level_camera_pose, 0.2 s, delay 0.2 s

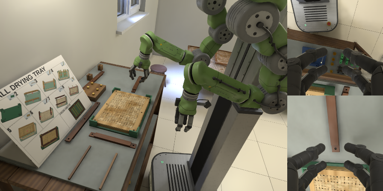R 18 557 1005, -16 98 13, 94 19 -27, 33, tips 19 -24 147, 18 24 147, -18 24 147, -18 -24 146. L 215 542 593, 0 100 0, -7 0 -100, 27, tips 18 21 146, 18 -21 146, -18 -22 146, -18 22 146. Base. Camera 665, 5 56 83, 100 -10 0
R505639501484598513594519473033t500500500i500500500m500500500r500500500 L554636398500600500493500400027t500500500i500500500m500500500r500500500 B500500500

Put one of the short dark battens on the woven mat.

R503648518500600502597501476033 Lr500499500
